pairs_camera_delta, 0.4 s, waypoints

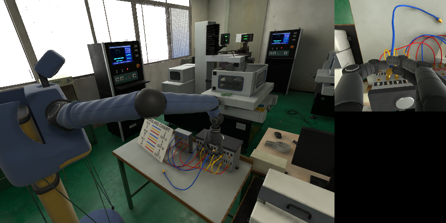R 291 270 1048, 3 87 48, -69 -33 64, 0, tips 0 -12 159, 15 0 156, -15 15 162. Base. Camera 1787, -7 -91 -40

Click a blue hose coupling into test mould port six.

position x=+91 y=+70 z=+50 rotation rx=+1.2 ry=-4.5 rz=-1.2 thumb thumb_x=+0 thumb_y=+14 thumb_z=-10 index index_x=+0 index_y=-3 index_z=-2 middle middle_x=+0 middle_y=-18 middle_z=-9 | base forward=+0 left=+0 turn_left=+0.0
